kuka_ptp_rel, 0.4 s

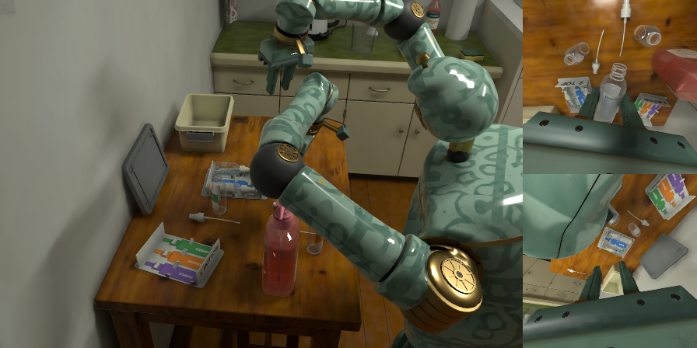R joints 157 17 -108 77 -102 123 -138, 555 -116 1138, 22 -13 -97, 52 86 1, 31. L joints 130 0 -93 89 -114 107 -122, 493 -76 955, 21 1 -98, -4 100 0, 37. Torso joints 166. Base. Camera 186 779 1618, 33 -72 -60, -91 -42 1

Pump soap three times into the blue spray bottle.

R: PTP_REL {A1 0.01, A2 -0.28, A3 -0.01, A4 -0.82, A5 0.32, A6 0.62, A7 0.54}
L: PTP_REL {A1 -0.56, A2 1.06, A3 0.54, A4 0.04, A5 0.34, A6 -0.32, A7 0.21}
L: GRIP(32.7)
